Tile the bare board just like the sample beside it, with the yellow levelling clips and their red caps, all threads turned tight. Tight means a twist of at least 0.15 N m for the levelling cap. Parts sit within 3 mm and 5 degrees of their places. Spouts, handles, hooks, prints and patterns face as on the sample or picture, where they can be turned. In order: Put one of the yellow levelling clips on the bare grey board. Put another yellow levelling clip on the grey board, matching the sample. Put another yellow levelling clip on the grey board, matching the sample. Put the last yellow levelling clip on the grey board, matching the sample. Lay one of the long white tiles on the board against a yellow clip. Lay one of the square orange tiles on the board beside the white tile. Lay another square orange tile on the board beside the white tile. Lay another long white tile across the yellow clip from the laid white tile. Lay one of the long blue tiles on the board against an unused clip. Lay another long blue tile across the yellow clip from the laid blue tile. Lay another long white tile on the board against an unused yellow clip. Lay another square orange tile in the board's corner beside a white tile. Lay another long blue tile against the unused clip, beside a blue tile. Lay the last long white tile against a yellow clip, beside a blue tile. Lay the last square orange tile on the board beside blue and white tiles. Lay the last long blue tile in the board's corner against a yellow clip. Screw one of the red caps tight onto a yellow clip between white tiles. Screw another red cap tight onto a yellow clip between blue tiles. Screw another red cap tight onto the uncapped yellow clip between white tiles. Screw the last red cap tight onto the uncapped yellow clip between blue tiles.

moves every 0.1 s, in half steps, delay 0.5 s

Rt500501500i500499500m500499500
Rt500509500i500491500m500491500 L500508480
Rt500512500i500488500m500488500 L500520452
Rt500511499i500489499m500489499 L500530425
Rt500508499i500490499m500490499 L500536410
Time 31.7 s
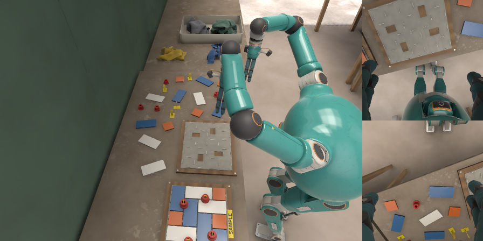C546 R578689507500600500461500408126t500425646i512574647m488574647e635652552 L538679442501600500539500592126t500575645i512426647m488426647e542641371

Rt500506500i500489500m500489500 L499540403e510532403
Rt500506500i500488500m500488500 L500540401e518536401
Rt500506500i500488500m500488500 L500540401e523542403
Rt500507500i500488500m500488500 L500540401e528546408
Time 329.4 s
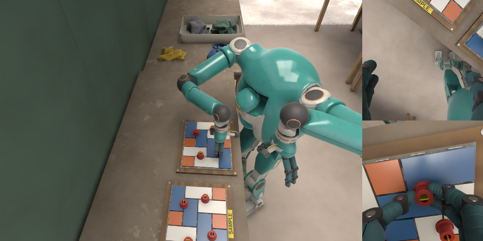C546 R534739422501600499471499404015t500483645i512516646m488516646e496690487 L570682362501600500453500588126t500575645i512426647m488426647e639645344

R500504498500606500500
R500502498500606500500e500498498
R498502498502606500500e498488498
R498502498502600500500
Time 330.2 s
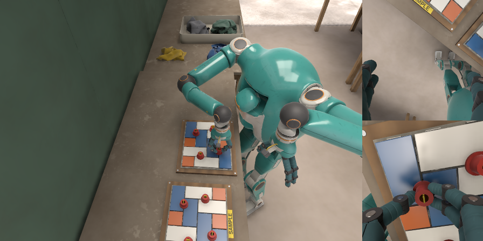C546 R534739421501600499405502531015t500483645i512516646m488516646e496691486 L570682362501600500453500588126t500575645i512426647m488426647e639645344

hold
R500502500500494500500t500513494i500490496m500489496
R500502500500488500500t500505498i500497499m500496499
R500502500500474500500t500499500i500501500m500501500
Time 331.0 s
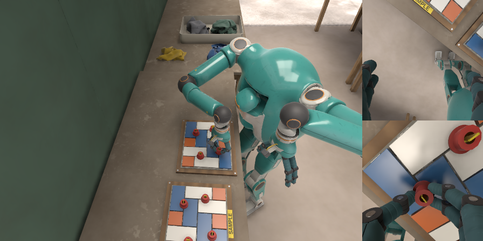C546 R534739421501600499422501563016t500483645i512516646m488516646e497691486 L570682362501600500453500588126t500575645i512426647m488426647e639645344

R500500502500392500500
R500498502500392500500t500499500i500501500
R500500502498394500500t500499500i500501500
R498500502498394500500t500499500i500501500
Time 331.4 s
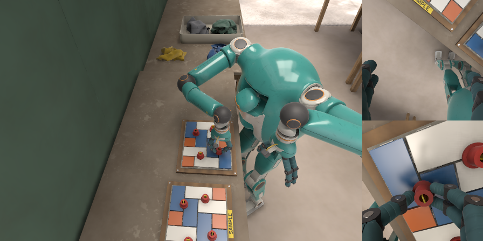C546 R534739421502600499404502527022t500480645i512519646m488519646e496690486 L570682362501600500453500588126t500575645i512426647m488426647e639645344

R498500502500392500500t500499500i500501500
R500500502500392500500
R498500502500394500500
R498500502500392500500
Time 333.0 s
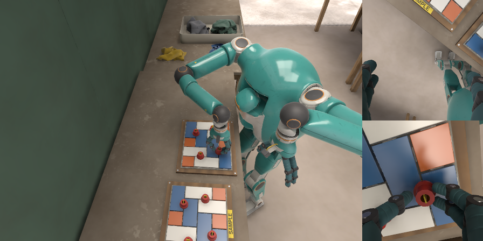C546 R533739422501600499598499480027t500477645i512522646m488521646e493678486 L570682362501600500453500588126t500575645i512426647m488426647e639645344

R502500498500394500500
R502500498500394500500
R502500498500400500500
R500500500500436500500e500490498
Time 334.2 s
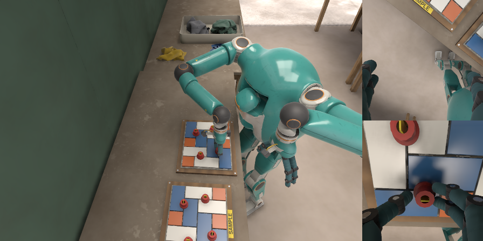C546 R534739421502600499500501600027t500477645i512522646m488522646e494673485 L570682362501600500453500588126t500575645i512426647m488426647e639645344

R500500500500512500500t500510496i500493497m500492497
R500500500500530500500t500516493i500488495m500488495
R500500500500550500500t500512495i500491497m500490497
R498500500500574500500t500512496i500491497m500490497
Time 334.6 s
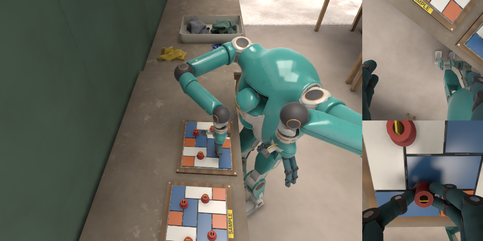C546 R534739421502600499505500600021t500480645i512518647m488519647e494673485 L570682362501600500453500588126t500575645i512426647m488426647e639645344

R498500500500594500500m500489497
R498500500500602500500
R500500502500604500500
R500500502502606500500t500513494i500489496m500487495e500502500
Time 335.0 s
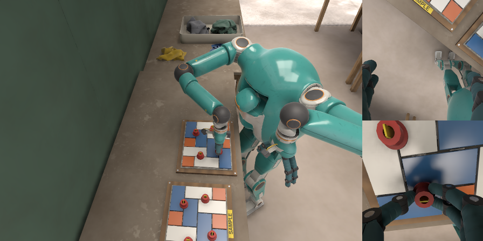C546 R534739421502600500522500598017t500483645i512516646m488518646e494674485 L570682362501600500453500588126t500575645i512426647m488426647e639645344

R500500500502606500500t500512495i500491497m500489496
R500500500500604500500
R500500502500604500500
R500502502502604500500
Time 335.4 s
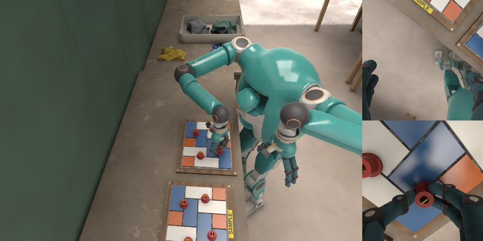C546 R533739421502600499579499561017t500483645i512516646m488518646e493676486 L570682362501600500453500588126t500575645i512426647m488426647e639645344

R500502502502604500500
R502500500500606500500i500490497m500488496
R502500500500606500500t500514494i500489496m500487495e500506500
R502502500502604500500t500513495i500490497m500488496
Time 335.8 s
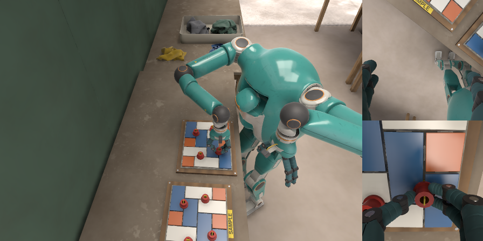C546 R533739422502600499599498488017t500483645i512516646m488518646e493677486 L570682362501600500453500588126t500575645i512426647m488426647e639645344

R502502500502604500500t500511495i500491497m500489496
R500502500500606500500t500513495i500490497m500487496
R500502498500604500500t500512495i500491497m500489496
R500500498502604500500t500513495
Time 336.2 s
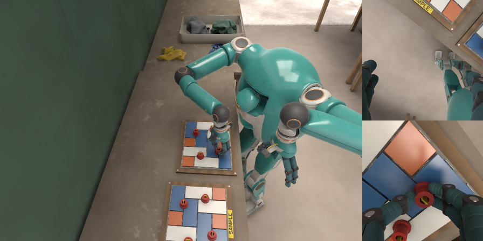C546 R534739422502600499561498421017t500483645i512516646m488518646e493680487 L570682362501600500453500588126t500575645i512426647m488426647e639645344

R502502500502606500500t500515494i500490496m500487495
R502502498500606500500t500513495i500491497m500488496e502510500
R500500498500604500500t500512495i500492497m500489496
R500500500502604500500
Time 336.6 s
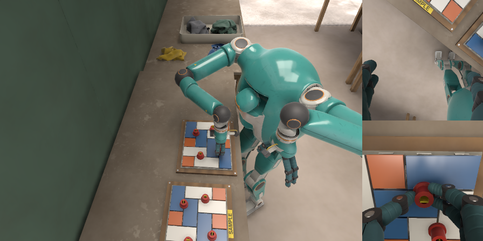C546 R534739422502600499488499401017t500482645i512516646m488518646e494682487 L570682362501600500453500588126t500575645i512426647m488426647e639645344

R500502498502604500500
R500502498500604500500
R500500498500604500500
R500500500502606500500
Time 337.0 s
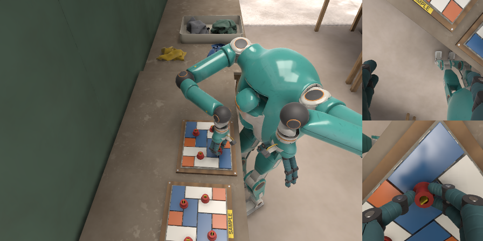C546 R535740421502600499422501438017t500482645i512516646m488517646e495685486 L570682361501600500453500588126t500575645i512426647m488426647e639645344

R500502498502598500500
R500502498500562500500
R500500500t500513495i500491497e500496500
Rt500514494i500490496m500487495
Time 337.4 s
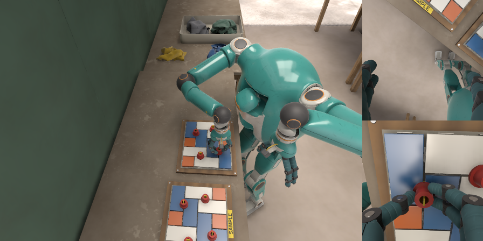C546 R534740421502600499401502511017t500482645i512516646m488518646e496688486 L570682361501600500453500588126t500575645i512426647m488426647e639645344

Rt500512495i500492497m500489496
Rt500509497i500494498m500492497
R500500500500496500500t500503499i500498499m500497499
R500500500500490500500t500499500i500501500m500501500
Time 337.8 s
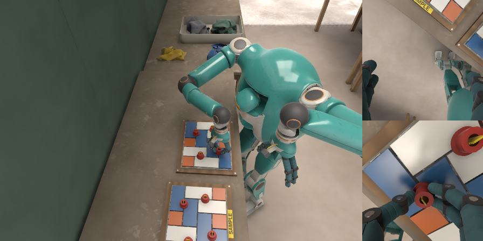C546 R534740421502600499422502563017t500483645i512516646m488518646e497692486 L570682362501600500453500588126t500575645i512426647m488426647e639645344

R502500500500476500500t500498500i500502500m500502500
R502500500500458500500t500497500i500503500m500503500
R500500502500430500500
R500500502500404500500
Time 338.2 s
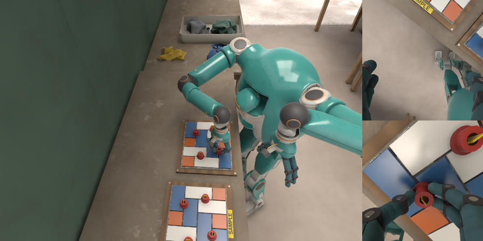C546 R534740421502600499422502562017t500482645i512516646m488518646e497691486 L570682361501600500453500588126t500575645i512426647m488426647e639645344

R500500502498394500500i500502500
R500500502498392500500t500499500
R500500502500392500500
R500500502500392500500i500501500e494478500
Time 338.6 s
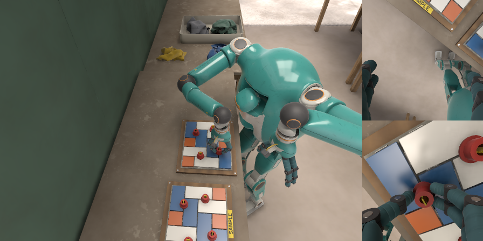C546 R534740421502600499409502541023t500479645i512519646m488520646e496690486 L570682362501600500453500588126t500575645i512426647m488426647e639645344

R498500502498394500500t500499500
R498500502500394500500
R498500502500392500500
R498500500500392500500
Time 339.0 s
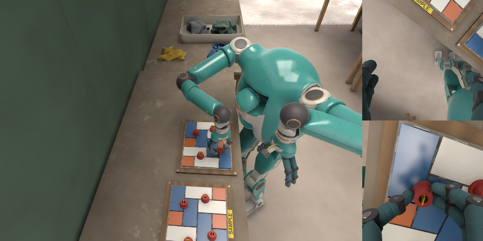C546 R535740422501600499406501465026t500478645i512521646m488521646e495687486 L570682362501600500453500588126t500575645i512426647m488426647e639645344

R498500500500392500500
R498500500500392500500
R498500500500392498500
R498500500500392498500e498482500
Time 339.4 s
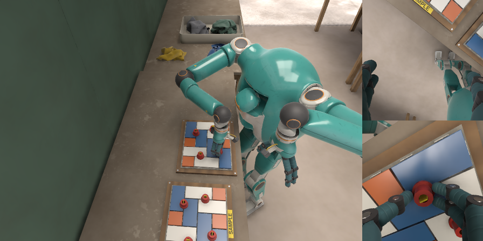C546 R534740422501600499460500408027t500477645i512521646m488521646e494683486 L570682362501600500453500588126t500575645i512426647m488426647e639645344

R498500500498392500500
R498500498498392500500
R498500498500392500500
R498500498500392500500
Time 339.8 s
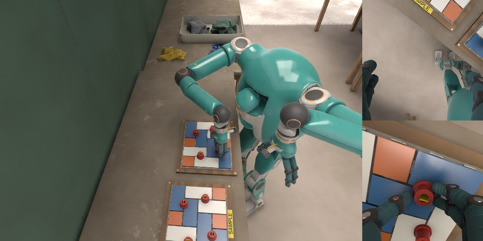C546 R534740422501600499539499408027t500477645i512522646m488521646e494681486 L570682362501600500453500588126t500575645i512426647m488426647e639645344

R500500498498392500500
R500500498498392500500
R500500498500392500500
R500500498500392500500e500484494
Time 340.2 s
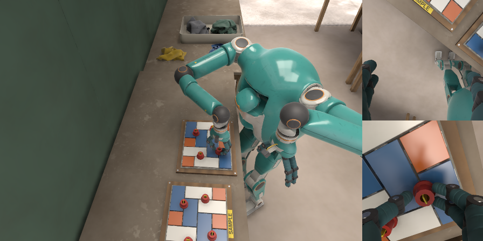C546 R533740422502600499593498464027t500477645i512522646m488521646e493678486 L570682362501600500453500588126t500575645i512426647m488426647e639645344

R500500498498392500500
R500498498498392500500
R502498498498392500500
R502500498500400502500
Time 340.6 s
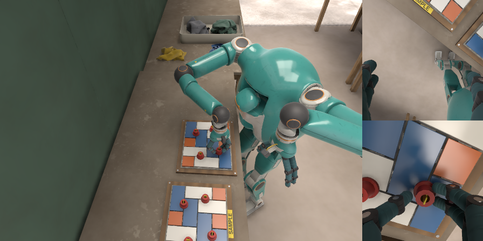C546 R533740421502600499590499543027t500477645i512522646m488521646e493676486 L570682362501600500453500588126t500575645i512426647m488426647e639645344

R502500500500438502500
R500500500500476500500
hold
hold
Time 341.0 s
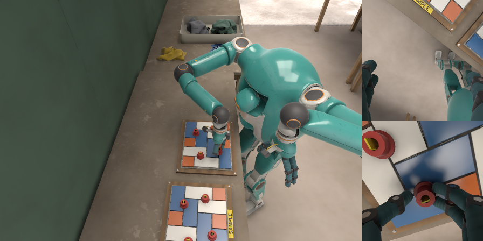C546 R534740421502600499532500595027t500477645i512522646m488521646e493674485 L570682362501600500453500588126t500575645i512426647m488426647e639645344

R500500500500506500500t500503500i500497500m500496500
R500500500500510500500t500504500i500496500
R500500500500510500500t500504500i500496500m500495500
R500500500500508500500t500504500i500496500m500501500
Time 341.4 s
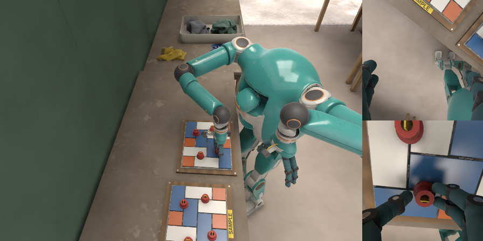C546 R534740421502600499493501600027t500477645i512522646m488522646e494673485 L570682361501600500453500588126t500575645i512426647m488426647e639645344

R500500500500508500500t500504500i500496500m500501500
R500500500500512500500t500499500i500496500
R498500500500530500500t500503499i500497499m500495499
R498500500500550500500t500511496i500492497m500489497
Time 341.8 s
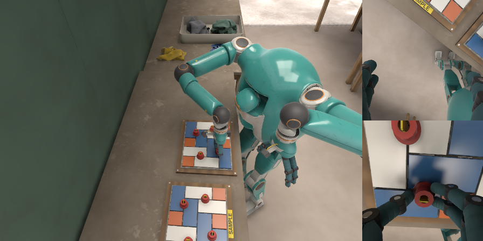C546 R534740421502600499498501600022t500480645i512519646m488519647e494674485 L570682362501600500453500588126t500575645i512426647m488426647e639645344

R498500500500574500500t500518492i500489495m500485495e500500500
R500500500500594500500t500513495i500492497m500489496
R500500502500604500500t500511495
R500500502500606500500t500511496
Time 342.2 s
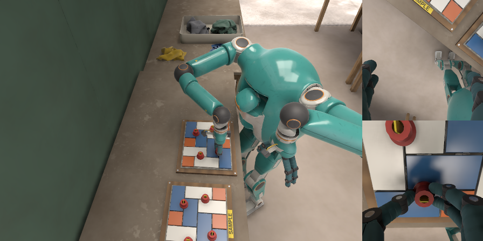C546 R534740421502600499507501600020t500481646i512516647m488520647e494674485 L570682362501600500453500588126t500575645i512426647m488426647e639645344

R500500502502606500500
R500500502502606500500
R500500500500606500500e500504502
R500500500500606500500
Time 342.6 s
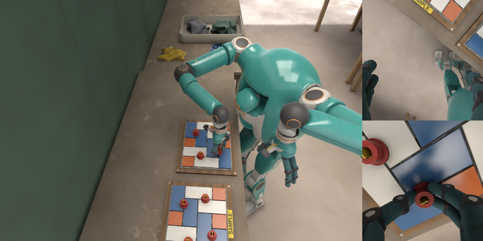C546 R533740421501600499562500579016t500484645i512515646m488519647e493674485 L570682362501600500453500588126t500575645i512426647m488426647e639645344

R500500502500606500500
R500502502500606500500
R500502502500608500500
R502500500502608500500t500512495m500488496
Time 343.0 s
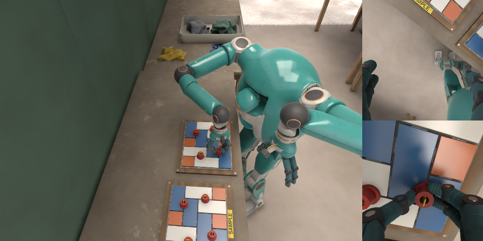C546 R533740422501600499599499511016t500483645i512515646m488519647e493677486 L570682362501600500453500588126t500575645i512426647m488426647e639645344

R502500500502606500500t500514494i500491496m500487495e502506498
R502502500500604500500t500512495i500492497m500488496
R502502500500606500500t500511495i500493497m500489496
R502500500500606500500t500511496i500493498
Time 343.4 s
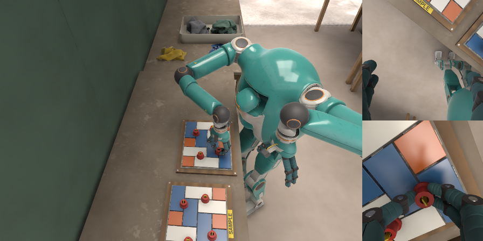C546 R534740422501600499578498437016t500484645i512515646m488519646e493679486 L570682362501600500453500588126t500575645i512426647m488426647e639645344

R500500498500606500500
R500502498500606500500
R500502498502606500500e502510498
R500500500502606500500t500512495i500492497m500488496
